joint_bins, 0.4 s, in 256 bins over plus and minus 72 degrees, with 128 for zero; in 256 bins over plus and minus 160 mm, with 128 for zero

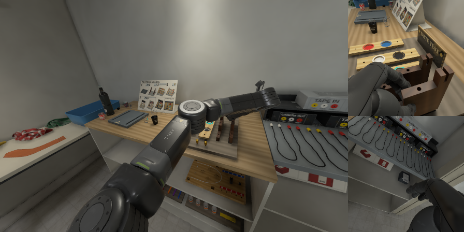R joints 137 78 -88 120 98 -84 31, 404 -304 233, 8 3 -100, 96 26 9, 96, tips 15 -12 123, 21 106 124, 4 106 125, -13 107 122, -28 104 102. L joints 108 28 -100 53 52 -103 150, 682 405 112, 50 28 -82, 50 -87 0, 11, tips 15 -33 124, 23 -59 125, 6 -58 126, -9 -40 61, -21 -40 55. Torso joints 209. Base. Head 57 23. Camera 110 77 445, 44 78 -45, 83 -54 -11

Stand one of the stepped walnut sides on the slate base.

128 128 128 128 128 128 128 255 128 128 128 128 128 128 128 128 128 128 128 128 128 128 128 134 126 130 124 127 124 121 0 128 128 128 128 128 128 128 128 128 128 127 126 127 128 126 128 128 128 128 128 128
